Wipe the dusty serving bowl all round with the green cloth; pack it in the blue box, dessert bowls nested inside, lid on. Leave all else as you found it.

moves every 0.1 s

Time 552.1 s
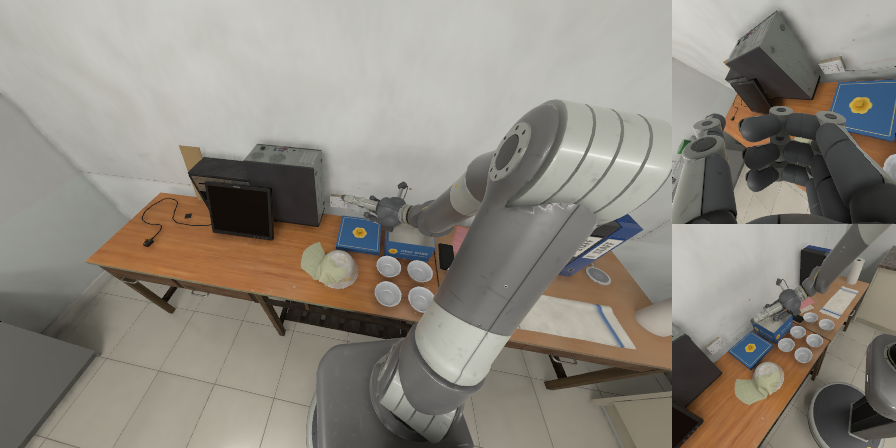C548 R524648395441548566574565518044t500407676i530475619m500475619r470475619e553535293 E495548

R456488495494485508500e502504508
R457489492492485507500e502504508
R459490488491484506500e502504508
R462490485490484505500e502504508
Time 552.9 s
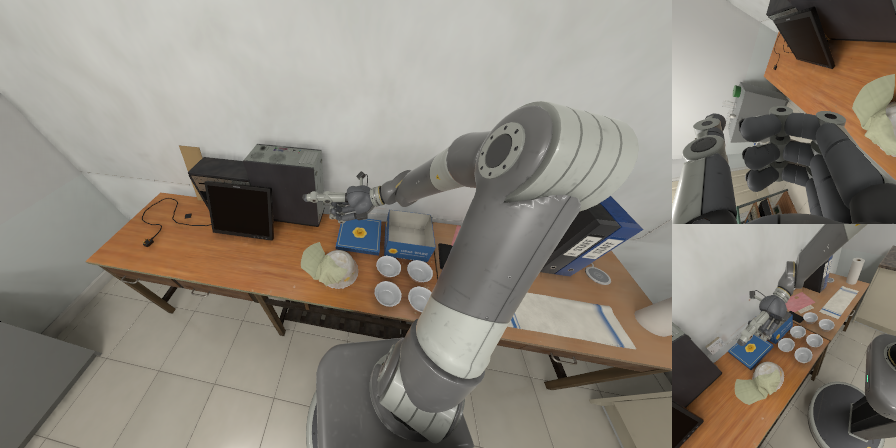C548 R489639383414548519551582525044t500407676i530475619m500475619r470475619e553538299 E495548

R478494480488486496500e502504509
R483495481488487494500e502505508
R487496482488488492500e501505508
R490496484488490490500e500505508
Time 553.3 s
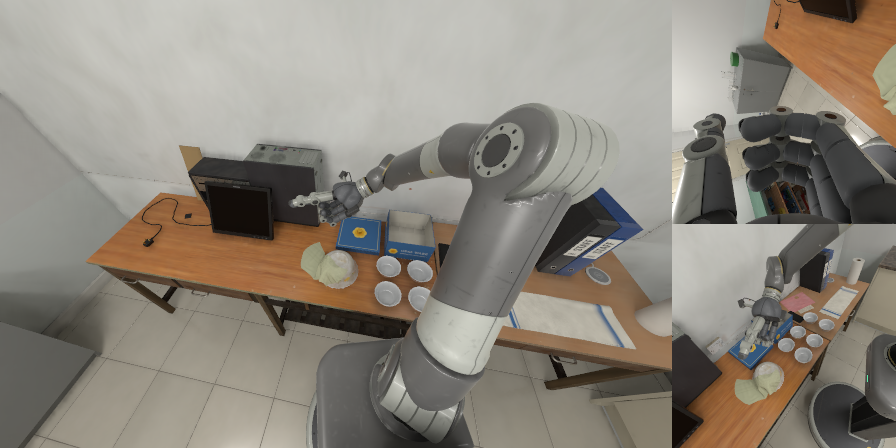C548 R479636373418557489554582519044t500407676i530475619m500475619r470475619e554540302 E495548

R493497487489491489500e500504508
R497497489491492488500e501504508
R499497492492494486500e501504508
R502497495493496485500e500504507
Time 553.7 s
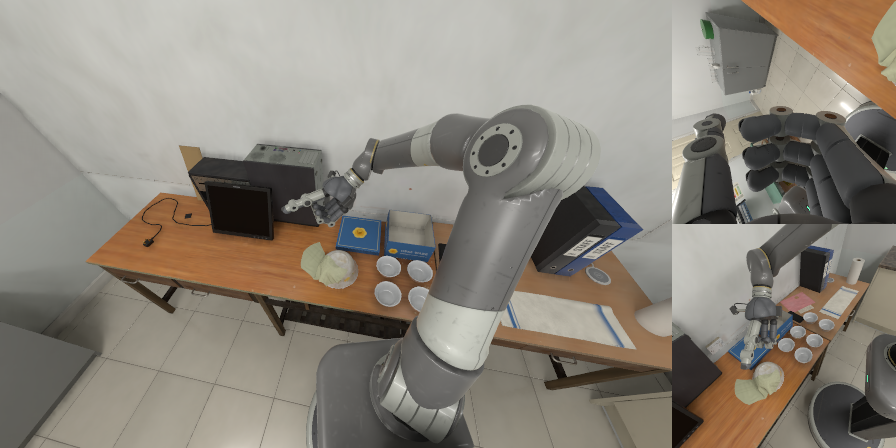C548 R478636367433568471567573514044t500407676i530475619m500475619r470475619e554541306 E495548

R504496498495497484500e500504507
R505495501496499484500e500504507
R507495505497501484500e500504507
R507494507499502484500e499504507
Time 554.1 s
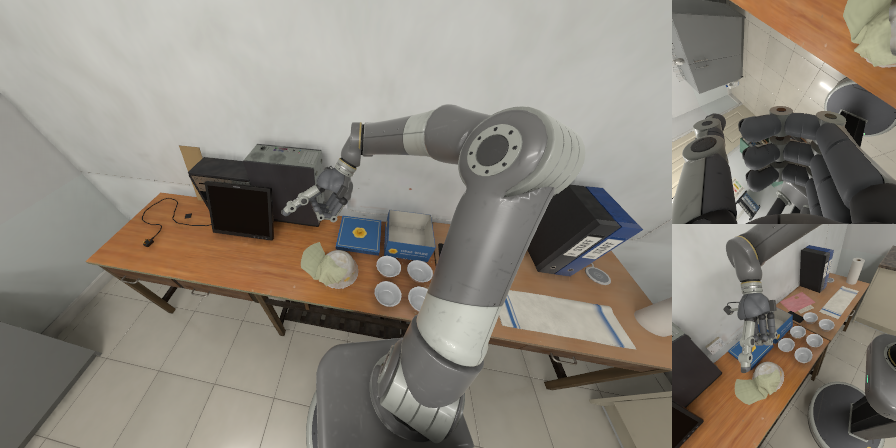C548 R480634367449579466581558512044t500407676i530475619m500475619r470475619e554543308 E495548

R508493510500503484500e499504506
R508492511501504485500e499504506
R508491513502505486500e500503505
R509490515503507486500e500503505
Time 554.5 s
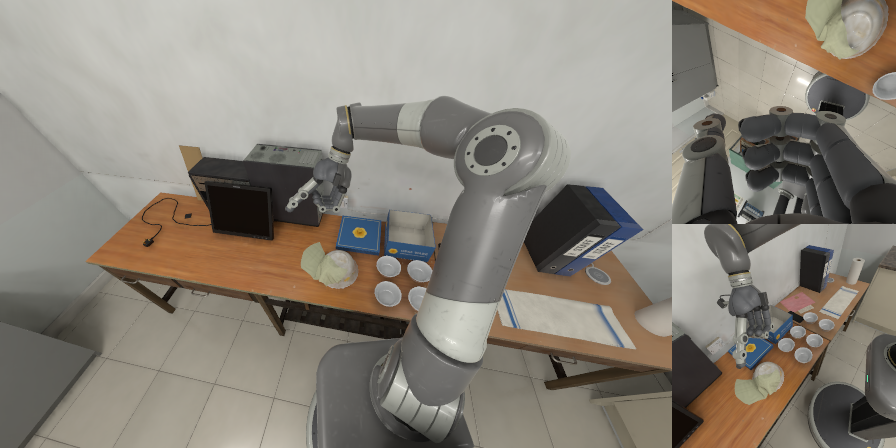C548 R485630373469590469594535506044t500407676i530475619m500475619r470475619e554545311 E495548

R508490516504508487500e500503504
R507489516505508488500e500503504
R507488515505508489500e500502503
R507487515505508491500e499502503
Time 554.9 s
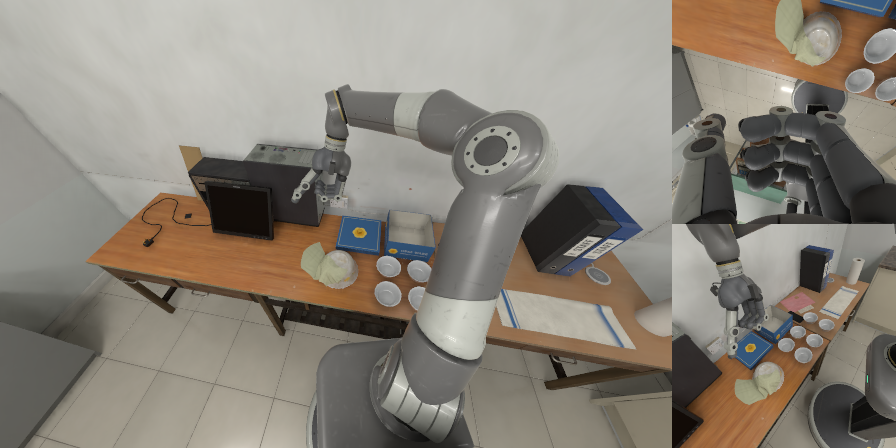C548 R489626380483596479598517495044t500407676i530475619m500475619r470475619e554546313 E495548

R507488516506508492500e499502503
R506488515506509492500e500502503
R506488514505509493500e500502503
R505489512505508494500e499501502
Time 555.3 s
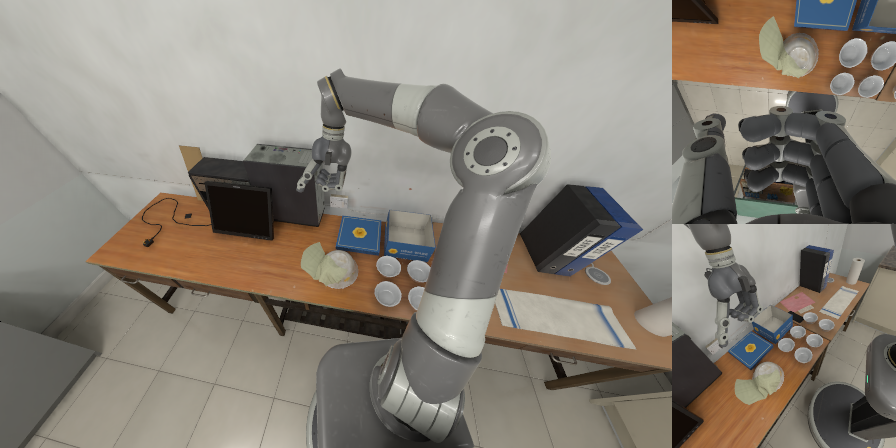C548 R492620387492599489598506482044t500407676i530475619m500475619r470475619e554547314 E495548

R505489512505507495500e500501502
R504490510504506496500e500501502
R504492509504506497500e500501501
R504493507504505497500e500501501
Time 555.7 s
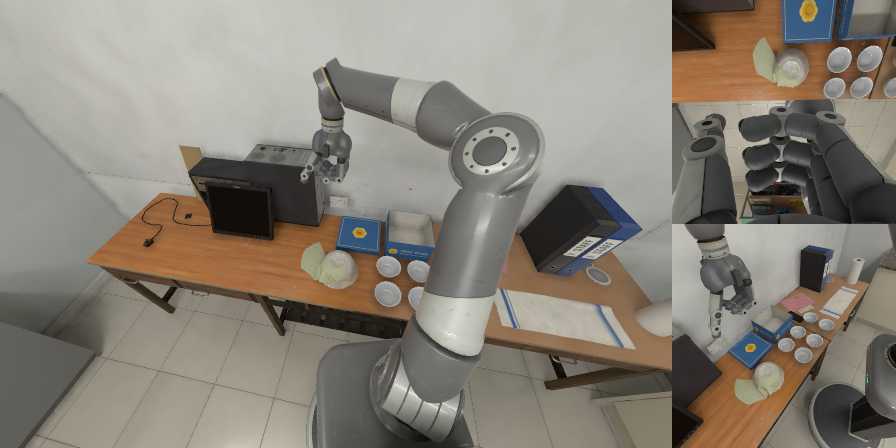C548 R494616392497600496596502472044t500407676i530475619m500475619r470475619e554547315 E495548

R503493506503504498500e500501501
R502495505502504499500e500501501
R501497504502503499500e500500501
R501498502501501499500
